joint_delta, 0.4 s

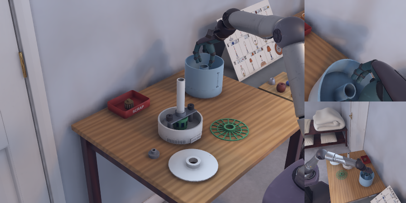R joints 26 40 0 61 21 47 -36, 688 -232 135, 0 0 -100, 100 0 0, 44, tips 15 18 124, 24 76 125, 6 76 125, -10 40 66, -21 39 60. Torso joints 488. Base. Camera -273 967 867, 63 -59 -52, -69 -72 -2

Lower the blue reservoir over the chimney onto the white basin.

R504511508526506465485485t500507500i500492500m500492500r500501500l500500500
